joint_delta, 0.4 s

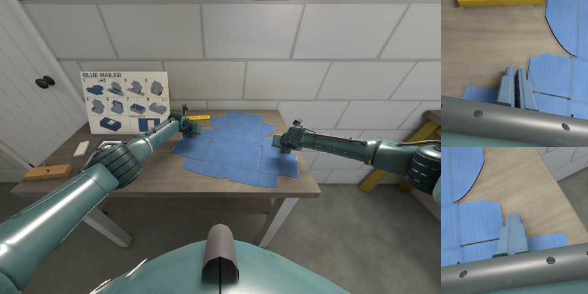R joints 75 40 -99 77 40 -51 76, 651 -288 856, 63 -16 -76, -25 -97 0, 0. L joints 67 4 -61 24 56 -36 3, 758 127 856, 65 -19 -74, -26 -97 2, 4. Torso joints 417. Base. Head 0 43. Camera 112 0 1350, 73 0 -68, 0 -100 0

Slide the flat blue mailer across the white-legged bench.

R496494500486503507495501 L509472513440523516455501 B500500500 E500500
